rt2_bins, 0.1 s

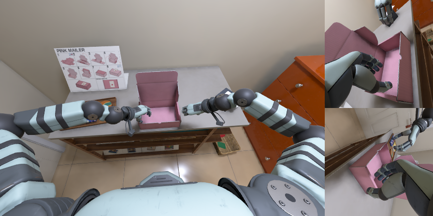R 454 -179 935, 37 0 -93, 0 100 0, 30, tips 13 18 104, 18 61 105, 4 61 105, -11 61 102. L 441 64 940, 10 -12 -99, -64 75 -15, 40, tips 12 -13 105, 18 -66 105, 3 -65 106, -11 -66 102. Base. Head -4 56. Camera 125 -6 1497, 56 -4 -83, -7 -100 0

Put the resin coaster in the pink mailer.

0 128 127 128 128 128 128 160 128 128 128 128 128 128 128 128 128 128 128 128 128 127 128 128 128 128 131 128 128 128 128 128 128 128 128 128 128 128 128 130 131 128 128 128
